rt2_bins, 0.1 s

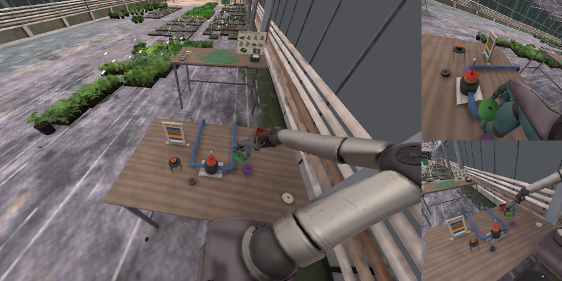R 473 42 150, -20 19 -96, 67 74 0, 31, tips 15 14 124, 15 76 125, 7 45 63, -10 43 56, -22 42 51. Base. Camera 20 159 778, 66 5 -75, 8 -100 0

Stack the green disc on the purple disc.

0 128 116 114 128 128 120 212 128 128 128 128 128 128 128 128 128 128 128 128 128 128 128 128 128 128
